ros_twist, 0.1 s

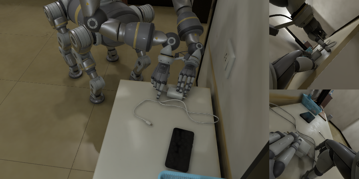R 636 -77 12, -1 -1 -100, 50 -87 0, 55, tips 13 -7 104, 12 85 105, 5 36 61, -8 33 53, -18 33 49. L 668 4 -7, 27 -47 -84, -43 72 -54, 35, tips 20 -59 83, 17 -105 96, 2 -108 98, -14 -93 101, -24 -87 86. Camera 1138 -594 704, -58 43 -70, 60 80 0

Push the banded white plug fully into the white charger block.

right_twist: {linear: {x: 0.000, y: 0.000, z: 0.000}, angular: {x: 0.00, y: 0.00, z: 0.00}}
right_gripper: {position: 0.065}
right_thumb: {thumb_x: 0.000, thumb_y: 0.000, thumb_z: 0.000}
right_index: {index_x: 0.015, index_y: 0.017, index_z: -0.002}
right_middle: {middle_x: 0.000, middle_y: 0.000, middle_z: 0.000}
right_ring: {ring_x: 0.000, ring_y: 0.000, ring_z: 0.000}
right_little: {little_x: 0.000, little_y: 0.000, little_z: 0.000}
left_twist: {linear: {x: 0.000, y: 0.000, z: 0.000}, angular: {x: 0.00, y: 0.00, z: 0.00}}
left_gripper: {position: 0.019}
left_thumb: {thumb_x: 0.000, thumb_y: 0.000, thumb_z: 0.000}
left_index: {index_x: 0.000, index_y: 0.000, index_z: 0.000}
left_middle: {middle_x: 0.000, middle_y: 0.000, middle_z: 0.000}
left_ring: {ring_x: 0.000, ring_y: 0.000, ring_z: 0.000}
left_little: {little_x: 0.000, little_y: 0.000, little_z: 0.000}
